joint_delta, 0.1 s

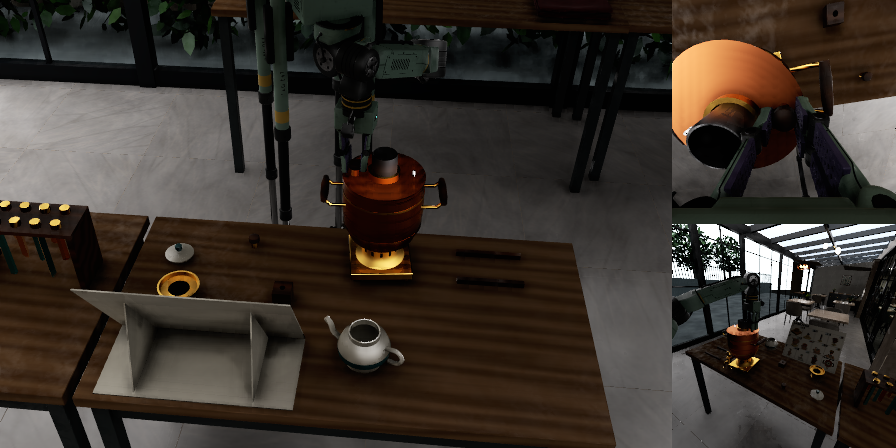R joints -25 107 72 77 -104 -111 158, 757 -145 307, 0 0 -100, -57 -82 0, 26. Torso joints 618. Base. Camera 2011 -619 1243, -73 25 -64, 32 95 0

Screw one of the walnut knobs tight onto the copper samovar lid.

R504501504497505503486490 B500500500
